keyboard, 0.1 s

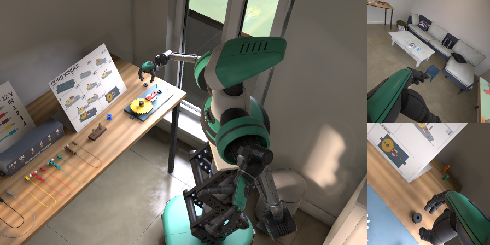R -96 1572 1851, -1 100 1, -95 -2 32, 38, tips 15 20 124, 23 73 126, 6 73 125, -10 40 66, -22 39 60. L 159 1044 657, -84 53 -14, -26 -15 95, 96, tips 15 12 123, 21 -106 124, 4 -106 125, -13 -107 122, -28 -104 102. Base. Camera 1613, 6 72 69, 100 -8 0

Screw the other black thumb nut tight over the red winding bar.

R> a2 f3 s3
